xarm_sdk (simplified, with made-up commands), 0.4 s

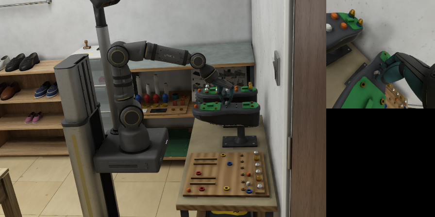R 463 48 185, 0 0 -100, 100 0 0, 1, tips 13 30 104, 13 50 105, 6 37 53. Base. Camera 515 -1448 790, -20 90 -38, 98 17 -11
arm.set_servo_cartesian([462.5, 48.1, 185.3, -179.9, 0.0, 90.1])
arm.set_gripper_position(12)
arm.move_thumb(13.0, 29.9, 104.1)
arm.move_index(13.0, 50.4, 105.4)
arm.move_middle(5.7, 36.9, 53.3)
base.move(0.0, 0.0, 0.0)

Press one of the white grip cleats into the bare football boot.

arm.set_servo_cartesian([462.5, 48.0, 183.4, -180.0, 0.0, 90.1])
arm.set_gripper_position(6)
arm.move_thumb(14.8, 43.8, 99.2)
arm.move_index(14.8, 37.6, 100.6)
arm.move_middle(5.6, 37.4, 52.7)
base.move(0.1, 0.1, 0.0)
